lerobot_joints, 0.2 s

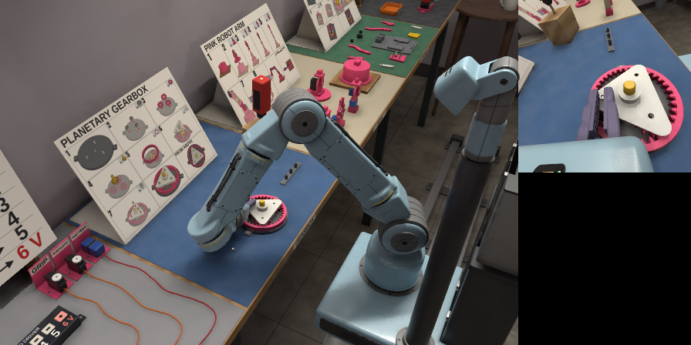R joints -24 36 21 113 -97 126 -63, 426 114 41, 2 -95 -32, -100 -2 -1, 7. Torso joints 326. Base. Camera -79 922 900, 40 -67 -62, -87 -50 -1
{"j1.pos": -24.0, "j2.pos": 35.5, "j3.pos": 20.6, "j4.pos": 112.8, "j5.pos": -97.2, "j6.pos": 126.4, "j7.pos": -62.9, "grip.pos": 10, "t1.pos": 325.7, "forward.pos": 0.0, "left.pos": 0.0, "turn_left.pos": 0.0}

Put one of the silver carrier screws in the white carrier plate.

{"j1.pos": -23.9, "j2.pos": 35.5, "j3.pos": 20.6, "j4.pos": 112.8, "j5.pos": -97.2, "j6.pos": 126.3, "j7.pos": -62.9, "grip.pos": 0, "t1.pos": 325.7, "forward.pos": 0.0, "left.pos": -0.2, "turn_left.pos": 0.0}
